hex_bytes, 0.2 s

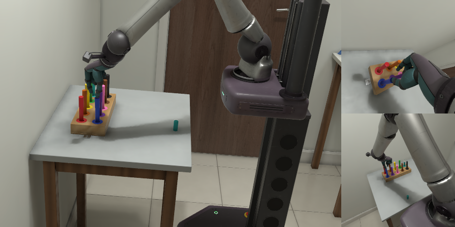R -216 642 1456, 0 100 0, -68 0 73, 13, tips 15 28 124, 15 67 126, 6 44 72, -10 41 64, -22 40 57. Base. Camera 790, 3 44 90, 100 -8 0

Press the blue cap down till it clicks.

7FE7EF820800800800DE48008008008008008008028058128008008137F780180E800800800
